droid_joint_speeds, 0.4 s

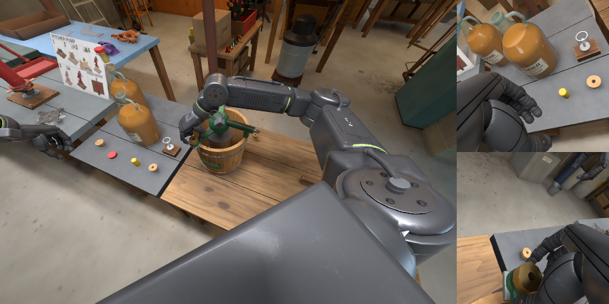R joints 68 44 -71 109 86 -62 -16, 471 -66 269, -1 0 -100, 25 97 0, 23, tips 9 14 105, 16 60 106, 5 38 58, -9 35 52, -18 34 47. L joints 109 58 -114 90 99 -59 5, 561 299 313, -22 8 -97, -88 42 23, 23, tips 13 -21 105, 18 -56 106, 4 -57 106, -11 -57 103, -23 -59 92. Torso joints 754. Base. Camera 118 -30 691, 50 -25 -83, -44 -90 0

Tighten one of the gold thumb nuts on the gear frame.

[0.00, 0.00, 0.00, 0.00, 0.00, 0.00, 0.00, 0.93, -0.010, 0.030, -0.002, 0.010, -0.028, -0.004, 0.000, 0.000, 0.000, 0.000, 0.000, 0.000, 0.000, 0.000, 0.000, 0.00, 0.00, 0.00, 0.00, 0.00, 0.00, 0.00, 0.72, 0.000, 0.000, 0.000, 0.000, 0.000, 0.000, 0.000, 0.000, 0.000, 0.000, 0.000, 0.000, 0.000, 0.000, 0.000, 0.000, 0.000, 0.000, 0.000]
